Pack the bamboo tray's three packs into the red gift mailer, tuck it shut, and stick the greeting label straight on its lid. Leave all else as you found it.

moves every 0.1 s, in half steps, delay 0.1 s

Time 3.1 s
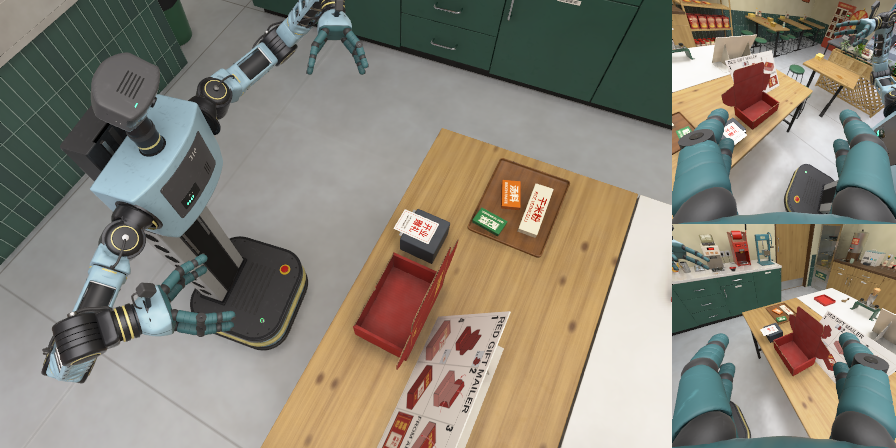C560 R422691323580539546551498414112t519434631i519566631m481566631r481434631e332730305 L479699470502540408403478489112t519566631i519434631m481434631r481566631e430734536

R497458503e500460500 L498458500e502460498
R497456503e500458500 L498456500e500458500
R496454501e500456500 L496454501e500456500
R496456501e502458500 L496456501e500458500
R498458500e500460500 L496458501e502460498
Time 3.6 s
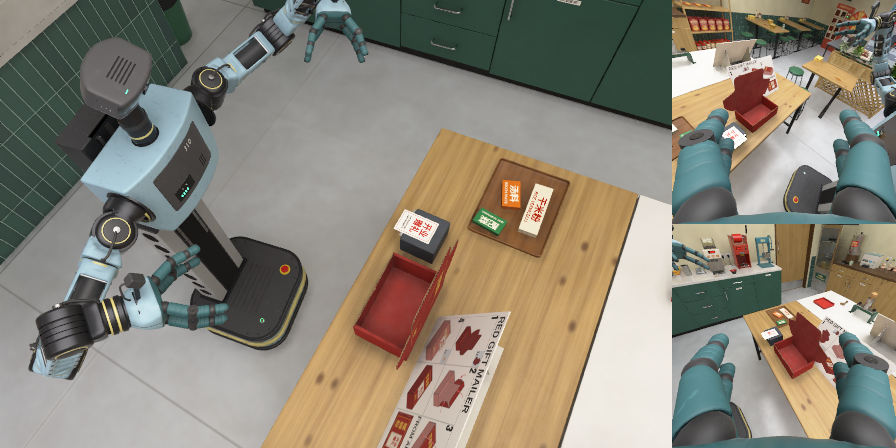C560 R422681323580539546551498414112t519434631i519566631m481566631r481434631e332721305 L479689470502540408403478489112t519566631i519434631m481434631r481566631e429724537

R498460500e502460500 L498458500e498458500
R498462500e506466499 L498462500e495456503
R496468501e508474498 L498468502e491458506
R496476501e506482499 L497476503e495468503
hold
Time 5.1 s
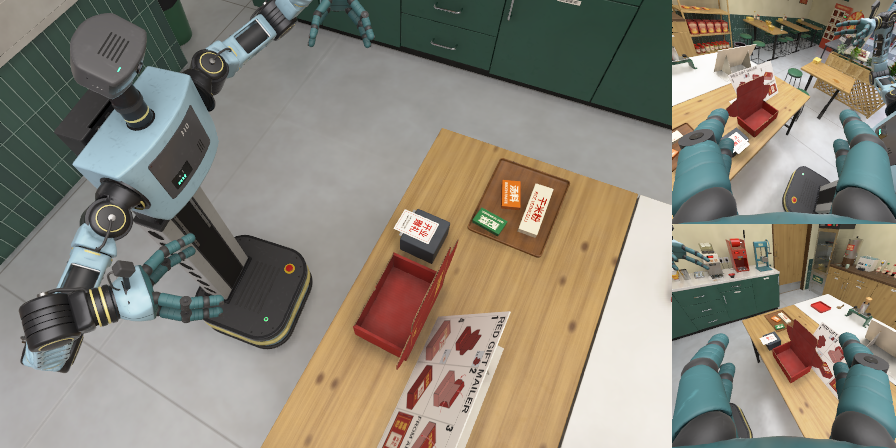C560 R425671323581538544549498413112t519434631i519566631m481566631r481434631e337712307 L485678469500540408403479491112t519566631i519434631m481434631r481566631e437713538

R505498505 B541530478
B546533476
B551537473
B555539471
B557541470
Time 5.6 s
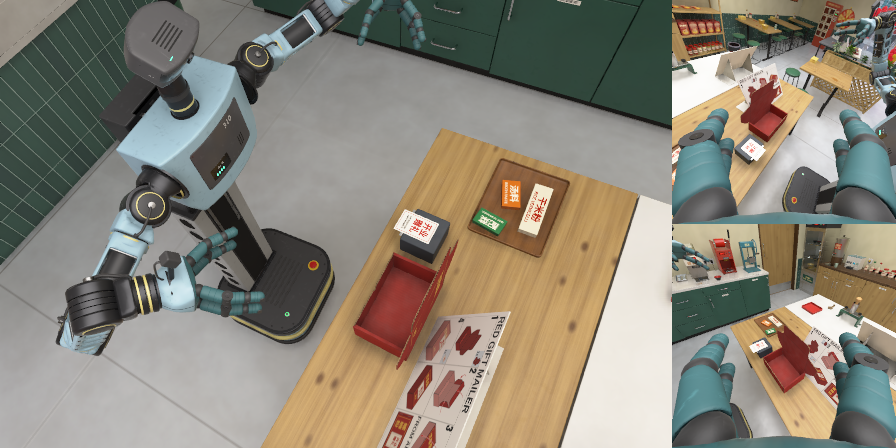C560 R443671324584538538542498409112t519434631i519566631m481566631r481434631e354711315 L515679464492540409402479499112t519566631i519434631m481434631r481566631e473713537

L503500501 B558542470
B559542469
B559541469
B557540470
B554539472
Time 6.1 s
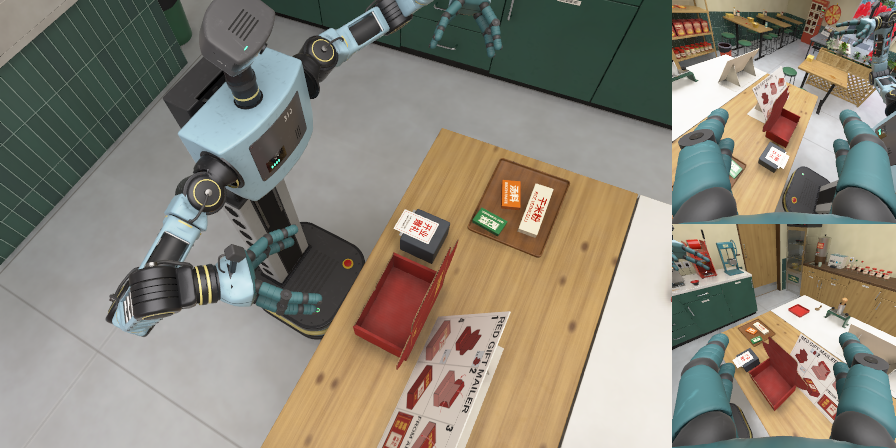C560 R468671323588539528531498405112t519434631i519566631m481566631r481434631e377711324 L555679454482540410403478510112t519566631i519434631m481434631r481566631e520713531

B551537474
B547534476
B541530478
B535526481
B529521484
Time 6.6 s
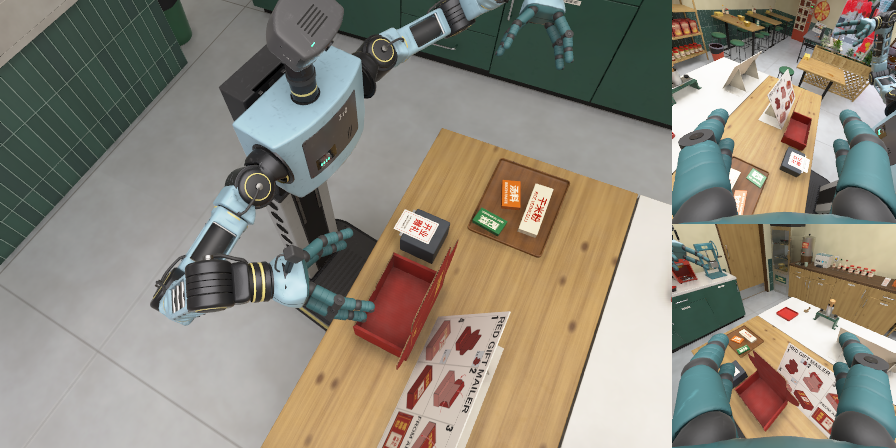C560 R489671319590539519522498402112t519434631i519566631m481566631r481434631e398711329 L588679442473540412404478519112t519566631i519434631m481434631r481566631e559712522

B523517488
B516511492
B508506496
hold
hold
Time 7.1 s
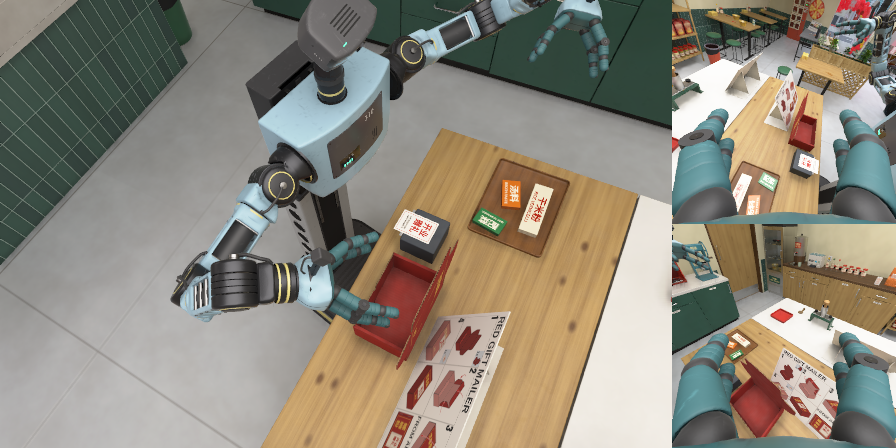C560 R497671317591539516518498402112t519434631i519566631m481566631r481434631e406711331 L601679436470540413405478523112t519566631i519434631m481434631r481566631e575712517

hold
hold
hold
hold
hold
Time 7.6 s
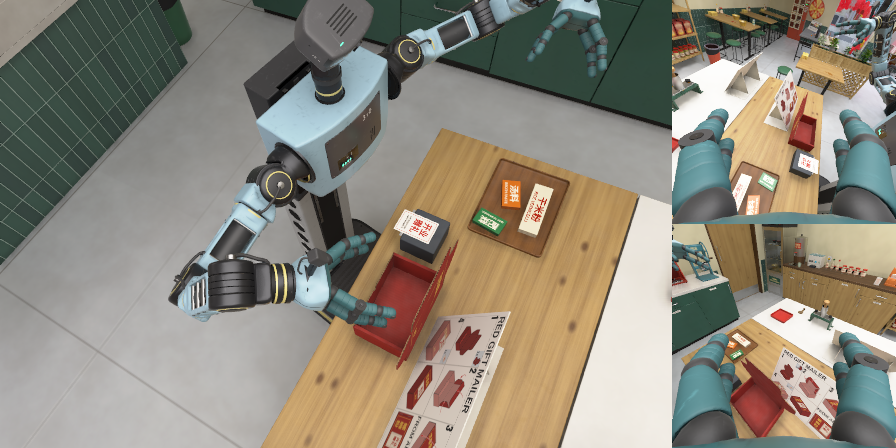C560 R496671317591539516518498402112t519434631i519566631m481566631r481434631e406711331 L600679436470540413405478523112t519566631i519434631m481434631r481566631e576713517

hold
hold
hold
hold
E499503
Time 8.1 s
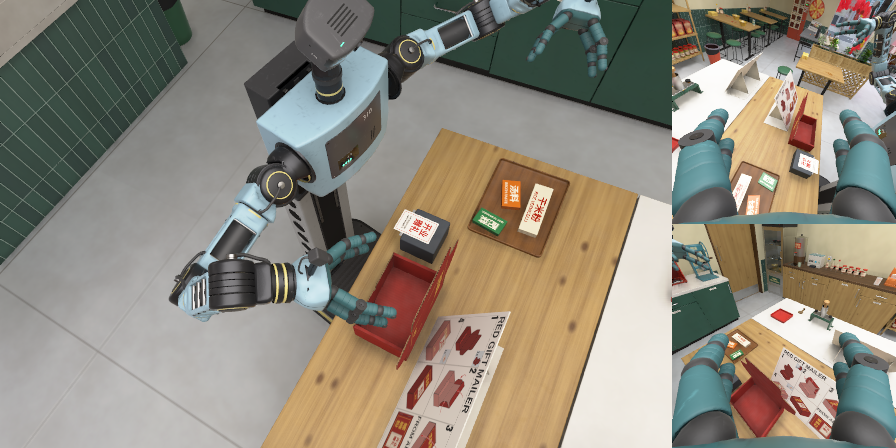C560 R496671317591538516518498402112t519434631i519566631m481566631r481434631e406711331 L600679436470540413405478523112t519566631i519434631m481434631r481566631e576712517

E495521
E488550
E481578
E478590
E481580
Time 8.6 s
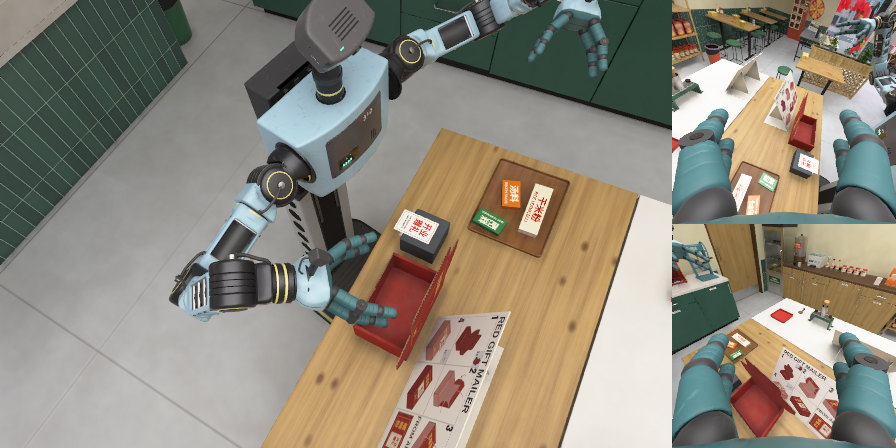C560 R496671317591539516518498402112t519434631i519566631m481566631r481434631e406711331 L600679436470540413405478523112t519566631i519434631m481434631r481566631e576712517

E488552
hold
hold
hold
hold
